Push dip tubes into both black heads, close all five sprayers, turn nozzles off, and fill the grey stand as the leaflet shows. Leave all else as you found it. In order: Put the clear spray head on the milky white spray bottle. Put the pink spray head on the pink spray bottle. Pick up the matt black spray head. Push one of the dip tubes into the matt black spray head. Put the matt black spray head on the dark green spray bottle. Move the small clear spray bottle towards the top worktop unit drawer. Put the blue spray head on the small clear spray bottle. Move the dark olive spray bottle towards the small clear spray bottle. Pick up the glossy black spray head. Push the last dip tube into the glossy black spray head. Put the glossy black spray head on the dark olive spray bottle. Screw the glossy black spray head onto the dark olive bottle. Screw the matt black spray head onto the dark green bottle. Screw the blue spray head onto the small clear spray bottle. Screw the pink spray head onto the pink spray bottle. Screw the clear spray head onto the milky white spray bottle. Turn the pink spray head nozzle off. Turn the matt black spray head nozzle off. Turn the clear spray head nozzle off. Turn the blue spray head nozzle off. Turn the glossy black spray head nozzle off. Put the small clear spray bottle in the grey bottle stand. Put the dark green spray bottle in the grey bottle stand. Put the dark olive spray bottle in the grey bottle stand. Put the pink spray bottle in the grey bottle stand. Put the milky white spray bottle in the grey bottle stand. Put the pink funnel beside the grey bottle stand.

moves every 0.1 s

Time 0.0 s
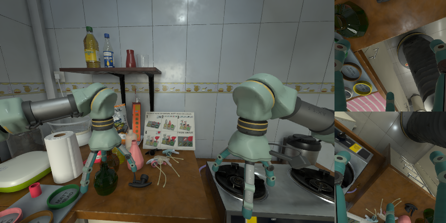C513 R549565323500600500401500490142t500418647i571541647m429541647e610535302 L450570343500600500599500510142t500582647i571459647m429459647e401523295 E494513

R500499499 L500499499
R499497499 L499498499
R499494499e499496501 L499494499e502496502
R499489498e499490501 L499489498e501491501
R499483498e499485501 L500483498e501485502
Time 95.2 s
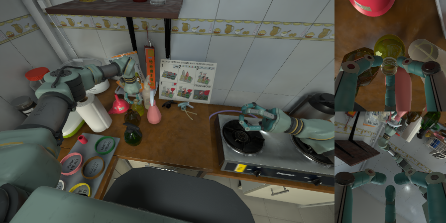C549 R570592331408500539461502408016t500484632i514508632m486508633e633595238 L450638394500600500515500599029t500521646i520488647m480489647e418563332 E511549

Lt500495500i496503500m505502500
Lt500495500i495503500m504503500
Lt500501500i500500499m502501500
Lt500495497i492504496m507504496
Lt500489494i485509492m514508492
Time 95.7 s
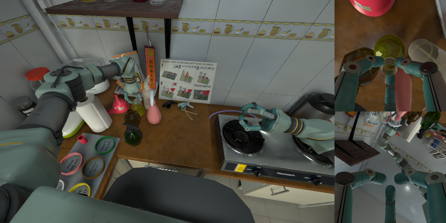C549 R570592331408500539461502408016t500484632i514508632m486508633e633595238 L450638394500600500515500599023t500518646i518490646m484491646e418563332 E511549

Lt500486494i483510491m516509491
Lt500490496i486508494m513507494
Li486507493
hold
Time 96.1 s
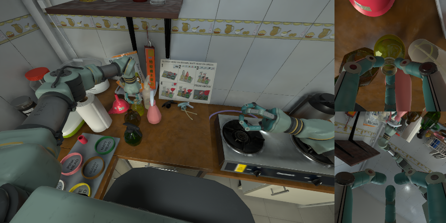C549 R570592331408500539461502408016t500484632i514508632m486508633e633595238 L450638394500600500515500599021t500517646i518490646m484491646e418563332 E511549

Li486508493
hold
hold
hold
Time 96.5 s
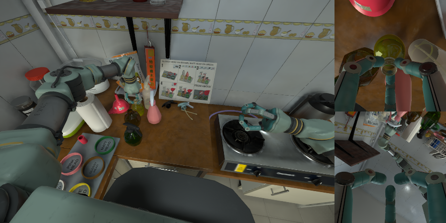C549 R570592331408500539461502408016t500484632i514508632m486508633e633595238 L450638394500600500515500599021t500517646i518490646m484491646e418563332 E511549

L499487498
L499476498
L498465498t500490495i485508492m514506492
L496460495t500488494i483509491m516507491
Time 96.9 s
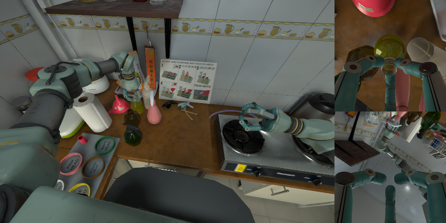C549 R570592331408500539461502408016t500484632i514508632m486508633e633595237 L450631393500600500515500599021t500517646i518490646m484491646e417560332 E511549

L491451490t500487494i481510490m518508490
L485443485t500486493i480511489m518509490
L481438481
L478436479
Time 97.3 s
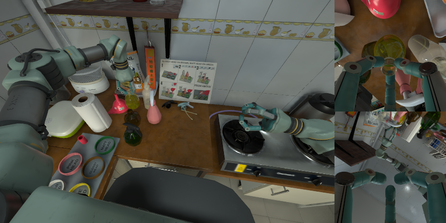C549 R570592331408500539461502408016t500484632i514508632m486508633e633595237 L446615390500600501515499599021t500517646i518490646m484491646e409549329 E511549

L478436478
L479436477
L484438474
L490440469
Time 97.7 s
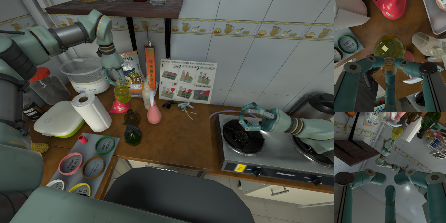C549 R570592331408500539461502408016t500484632i514508632m486508633e633595238 L440594383500600501515499599021t500517646i518490646m484491646e400537323 E511549

L503449461
L517460454
L530474449
L539485448
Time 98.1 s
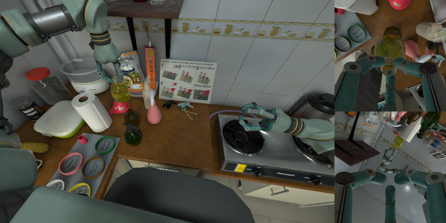C549 R570592331408500539461502408016t500484632i514508632m486508633e633595238 L445580367500600501515499599021t500517646i518490646m484491646e395530318 E511549

L543493448
L546497448
L546498448t500487494m519508490
L546499449
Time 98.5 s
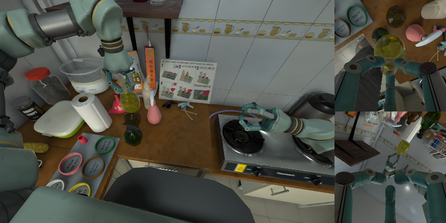C549 R570592331408500539461502408016t500484632i514508632m486508633e633595238 L460579350499600501515499599021t500517646i518490646m485491646e396529319 E511549

L547503451
L547509454
L546522465
L542536477
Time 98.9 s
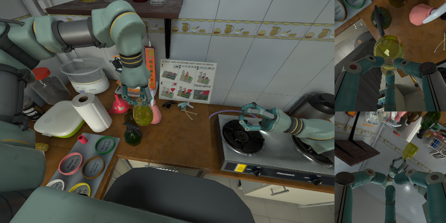C549 R570592332408500539461502408016t500484632i514508632m486508633e633595238 L476584336499600501515499599021t500517646i518490646m485491646e406531326 E511549

L535548492
L528556504
L523559512
L520560515
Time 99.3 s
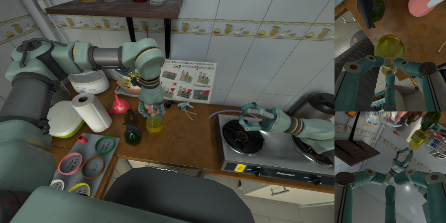C549 R570593331408500539461502408016t500484632i514508632m486508633e632595238 L486603337499600500515500599021t500517646i518490646m485491646e415542332 E511549

L519560516
L519560517
L518559516
L516556514
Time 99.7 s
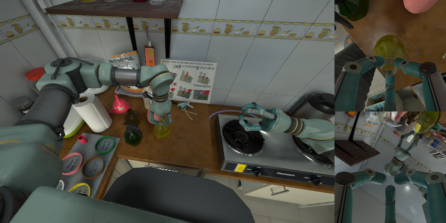C549 R570592331408500539461502408016t500484632i514508632m486508633e633595238 L493624343499600500515500599021t500517646i518490646m485491646e423556334 E511549

L510547509
L504535505
L500523501
L499514499
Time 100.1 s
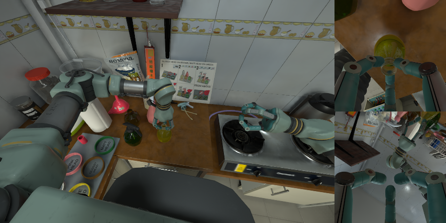C549 R570593331408500539461502408016t500484632i514508632m486508633e632595238 L495636345500600500515500599021t500517646i518490646m485491646e427565334 E511549

hold
hold
hold
hold
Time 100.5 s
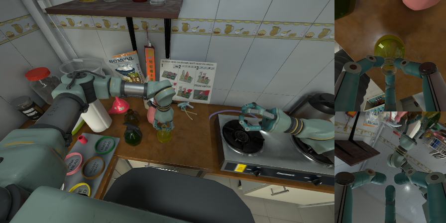C549 R570593331408500539461502408016t500484632i514508632m486508633e632595238 L495638345500600500515500599021t500517646i518490646m485491646e427566334 E511549

hold
L498499499t500494497i489505495m510504495
Lt500501500i499500500m501500500
Lt500501500i501499500m499499500
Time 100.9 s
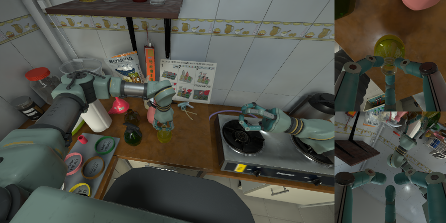C549 R570592331408500539461502408016t500484632i514508632m486508633e632595238 L495638345500600500515500599023t500518646i519489647m483490647e427566334 E511549

Lt500502500i502499500m498499500
Lt500503500i503498500m497498500
Lt500509500i507496500m493496500
Lt500516500i511494500m487492500
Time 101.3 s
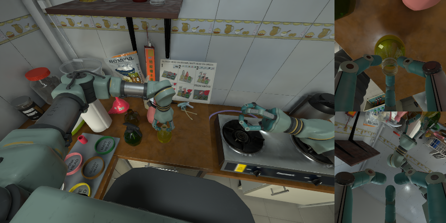C549 R570593331408500539461502408016t500484632i514508632m486508633e632595238 L495638346500600500515500599036t500525646i524486647m478487647e427566334 E511549

Lt500513500i508495500m489494500
Lt500507500m494496500
Lm498499500
hold
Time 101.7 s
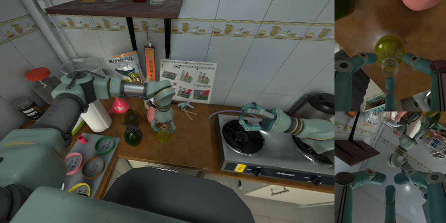C549 R570592331408500539461502408016t500484632i514508632m486508633e632595238 L495638345500600500515500599054t500535646i530483647m470483647e427566334 E511549

hold
L499485499
L497470500
L490455502
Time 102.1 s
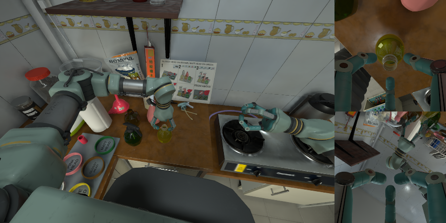C549 R570593331408500539461502408016t500484632i514508632m486508633e632595238 L495632346500600500515500599054t500535646i530483647m470483647e426564334 E511549

L481449503
L472446505
L465444506
L462443507
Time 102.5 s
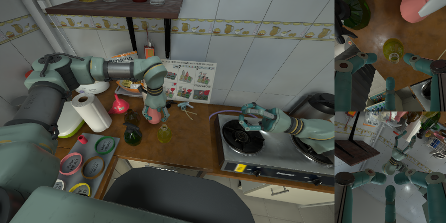C549 R570592331408500539461502408016t500484632i514508632m486508633e632595238 L486614348500600501515499599054t500535646i530483647m470483647e418552333 E511549

L461443507
L461443507
L463446507
L473461504
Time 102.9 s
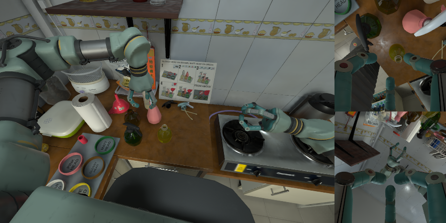C549 R570592331408500539461502408016t500484632i514508632m486508633e633595238 L474596351500600501515499599054t500535646i530483647m470483647e408540328 E511549

hold
hold
hold
hold
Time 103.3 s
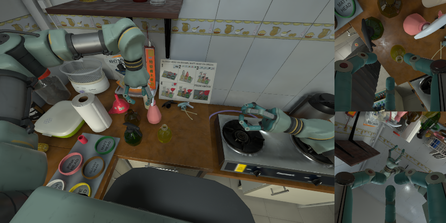C549 R570593332408500539461502408016t500484632i514508632m486508633e633595238 L472593351500600500515500599054t500535646i530483647m470483647e405537326 E511549

hold
hold
hold
B500500505
B500500515
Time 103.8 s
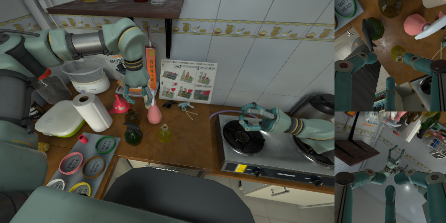C549 R570592331408500539461502408016t500484632i514508632m486508633e633595237 L472593351500600500515500599054t500535646i530483647m470483647e406537327 E511549

B500500527
L498499500500500499500 B500500537
B500500547
B500500556
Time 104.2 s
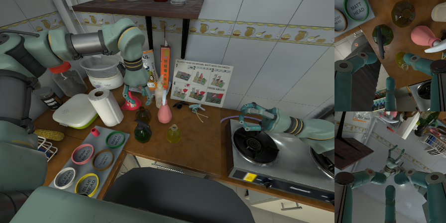C549 R570593332408500539461502408016t500484632i514508632m486508633e633595235 L471593351500600500515500599054t500535646i530483647m470483647e407537328 E511549

B500500563
B500500569
B500500575
B500500578
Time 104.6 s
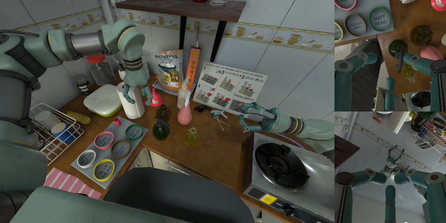C549 R570592331408500539461502408016t500484632i514508632m486508633e633595238 L472593351500600500515500599054t500535646i530483647m470483647e405537326 E511549

B500500580
B500500580
B500500579
B500500576
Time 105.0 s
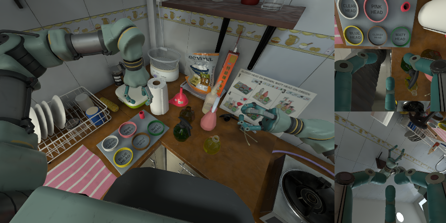C549 R570592331408500539461502408016t500484632i514508632m486508633e633595234 L472593351501600500515500599054t500535646i530483647m470483647e408537329 E511549

B500500571
B500500565
B500500557
B500500549
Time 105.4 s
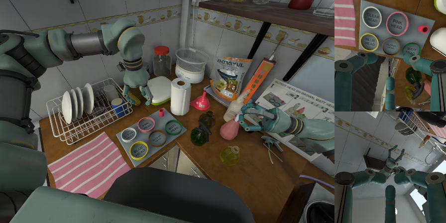C549 R570592331408500539461502408016t500484632i514508632m486508633e633595236 L472593351501600500515500599054t500535646i530483647m470483647e407537328 E511549

B500500540
B500500530
B500500518
B500500507
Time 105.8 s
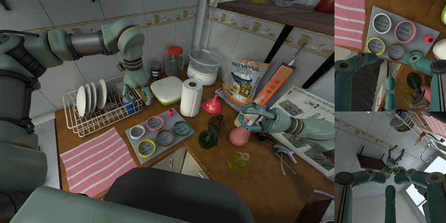C549 R570592331408500539461502408016t500484632i514508632m486508633e633595238 L472593351501600500515500599054t500535646i530483647m470483647e405537326 E511549

hold
hold
E491500
E468500
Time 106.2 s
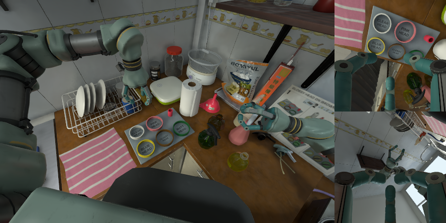C549 R569592333407500537463502407016t500484632i514508632m486508633e632595241 L469593351500600500513500599054t500535646i530483647m470483647e403537325 E510549

E435500
E404500
E387500
E388500
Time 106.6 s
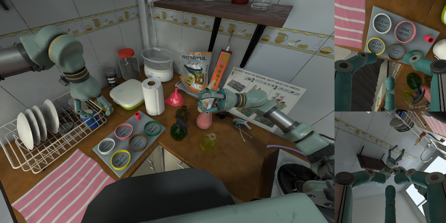C549 R525592352400500499501502400016t500484632i514508632m486508633e619595291 L426593330500600500474500597054t500535646i530483647m470483647e375537281 E488549

E408500
E442500
hold
hold
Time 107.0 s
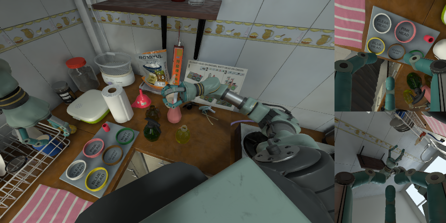C549 R493592354404500474526502404016t500484632i514508632m486508633e600595319 L404593308500600500451500587054t500535646i530483647m470483647e367537248 E473549

hold
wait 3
Rt500500501
Rt500492507i507504507m493504507
Rt500473515i524514515m476514515
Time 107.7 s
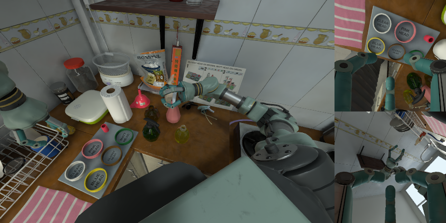C549 R493592354404500473527502404025t500479637i518511637m482510637e600595320 L403593308500600500450500587054t500535646i530483647m470483647e367537247 E473549

Rt500452515i543524515m457524515
Rt500448507i544525508m456525508
Rt500463499i535520499m465520499
Rt500481496
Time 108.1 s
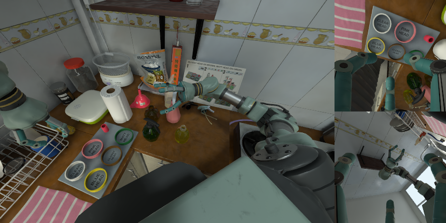C549 R493592354404500473527502404138t500423648i566538648m434538648e600595320 L403593308500600500450500587054t500535646i530483647m470483647e367537247 E473549

hold
Rt500497499
hold
hold
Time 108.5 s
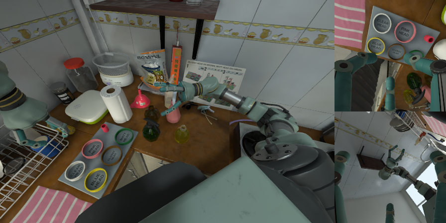C549 R493592354404500473527502404142t500418646i571541647m429541647e600595320 L403593308500600500450500587054t500535646i530483647m470483647e367537247 E473549

R520498499502500492500t500513501i493496500m507496500
R541497499503501484500i490494500m510494500
R557497501505501478500t500511500i491495500m509495500
R562500502505501476500t500506499i491495499m508495499
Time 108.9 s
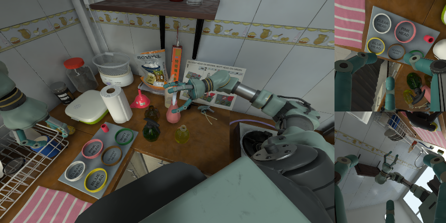C549 R503593354405515474526501404125t500431647i561536647m439535647e608584318 L403593308500600500450500587054t500535646i530483647m470483647e367537247 E473549

R560505507505501475500t500505499i491495499m509495499
R557511512505502475500t500504500i491495500m509495500
R551517519505502475500t500505500i490494500m510494500
R546523523505502475500t500507500i489494500m510494500
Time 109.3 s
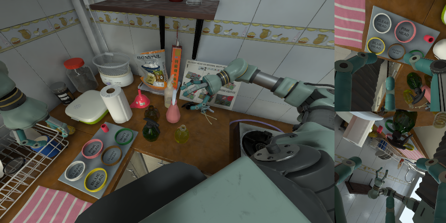C549 R525598360414546478524500403101t500438647i549528647m451528647e616568315 L403593308500600501450500587054t500535646i530483647m470483647e366537247 E473549

R540528528505502475500t500508500i490494500m510494500
R537532530505502475500t500508500i490494500m510494500
R533535532505502475500t500508500i496497500m504498500
R531536533506502475500t500508500i496497500m504498500
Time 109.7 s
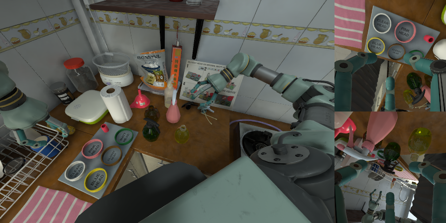C549 R537608369427567482522498402080t500447647i539523647m460523647e614567318 L403593308500600500450500587054t500535646i530483647m470483647e367537247 E473549

R529537534506502475500t500508500i497498500m503498500
R529537534506503475500t500502500i496498500m504498500
R529537534506503475500t500510499i485492497m515491497
R529537534507503475500t500502500i499500500m501499500
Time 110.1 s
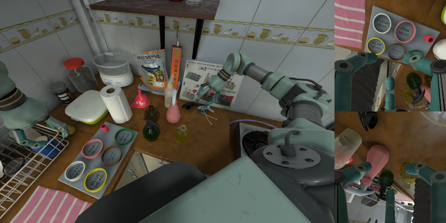C549 R549624383452587490518499402060t500457646i530517646m469518646e608570324 L403593308500600500450500587054t500535646i530483647m470483647e367537247 E473549

R529538534507503475500t500510499i492495498m509495498
R529538533507503475500t500500501i507504501m494504501
R528538534507503475500t500499500
R527536532507503476500t500497500
